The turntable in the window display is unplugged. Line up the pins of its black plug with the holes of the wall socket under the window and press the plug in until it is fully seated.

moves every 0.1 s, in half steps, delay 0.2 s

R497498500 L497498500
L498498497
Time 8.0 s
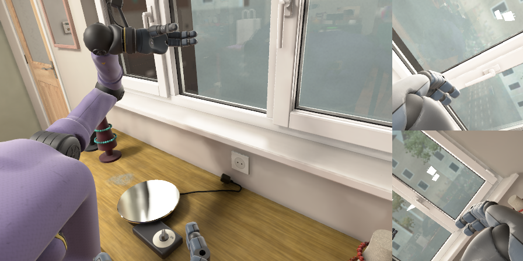C526 R481563300472490595596504529082t517489604i526592607m507592607e430625224 L489515417592491462462466414083t517511604i526408607m507408607e418560463

L499500496498502501500
L503506490498506504500
L510512486496510505500
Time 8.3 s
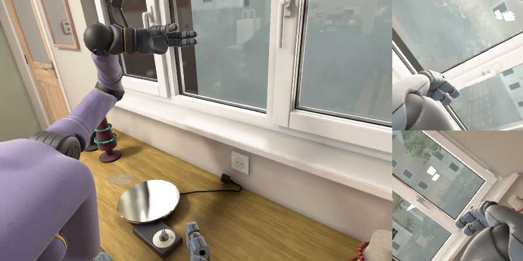C526 R481563300472491595596504529082t517489604i526592607m507592607e430625224 L489515417592491462462466414083t517511604i526408607m507408607e418560463

L515518480493514507500
L516526474491518511500
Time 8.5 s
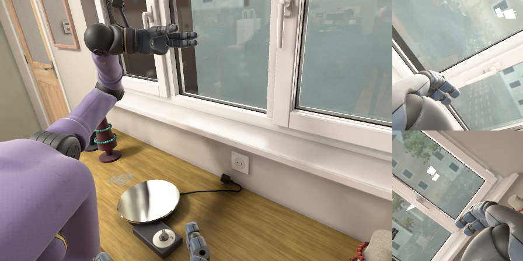C526 R481563300472491595596504529082t517489604i526592607m507592607e430625224 L490516416591492460460464416083t517511604i526408607m507408607e419560464

L518532470488520514500
L520536466483524514500e497506502
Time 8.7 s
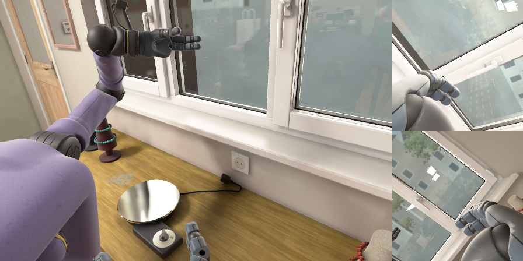C526 R481563300472491595596504529082t517489604i526592607m507592607e430625224 L492518413589494455456460419083t517511604i526408607m507408607e419561464

L521540460480526517500e498504501
L517542456476528517500e501508502
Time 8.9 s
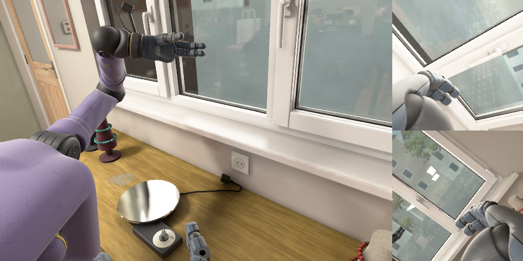C526 R481563300472490595596504529082t517489604i526592607m507592607e430625224 L494522410585496448453454425083t517511604i526408607m507408607e419561464

L515548452471530521500e501510502
L512546452464532521500e497512502
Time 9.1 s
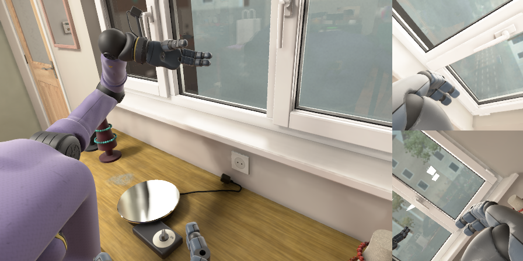C526 R481563300472491595596504529082t517489604i526592607m507592607e430624224 L497527405580497440449445434083t517511604i526408607m507408607e419562464

L511542450457532523500
L510538451454530525500
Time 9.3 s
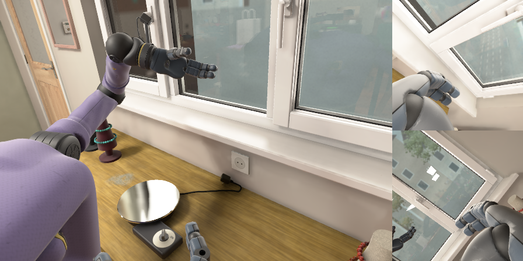C526 R481563300472491595596504529082t517489604i526592607m507592607e430625224 L499533400573496432446434447083t517511604i526408607m507408607e418564464

L508536453448526527500
L507528458441524527500e498512501
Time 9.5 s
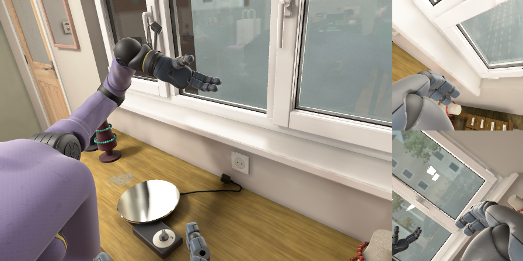C526 R481563300472490595596504529082t517489604i526592607m507592607e430625224 L500536396567491426447425461083t517511604i526408607m507408607e418565464

L508522467437520528500e497512502
L513514476432516529500e501516502
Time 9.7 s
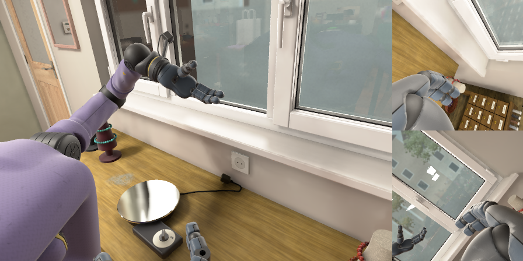C526 R481563300472490595596504529082t517489604i526592607m507592607e430625224 L501541389559480422454412487083t517511604i526408607m507408607e419567465

L521514485427510532500e506518501
L529514499426504534500e504516499
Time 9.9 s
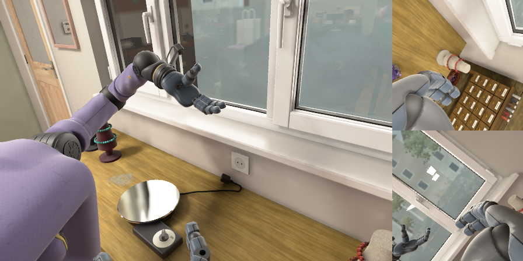C526 R481563300472491595596504529082t517489604i526592607m507592607e430625224 L502543386556467424464408513083t517511604i526408607m507408607e419569465

L535514512424496535500
L543518526424490537500
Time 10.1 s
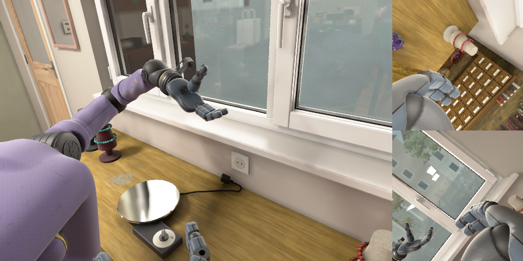C526 R481563300472491595596504529082t517489604i526592607m507592607e430624224 L506544385559454433476411539083t517511604i526408607m507408607e420571465

L551530540425484539500
L556542551427476540500
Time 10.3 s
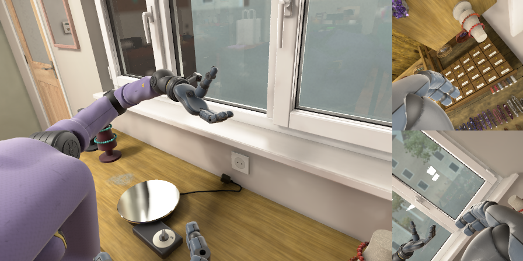C526 R481563300472491595596504529082t517489604i526592607m507592607e430624224 L510545388567446449486424563083t517511604i526408607m507408607e420573465

L557556563429470541500e504520499
Re507504500 L554572569431466542500e507526500
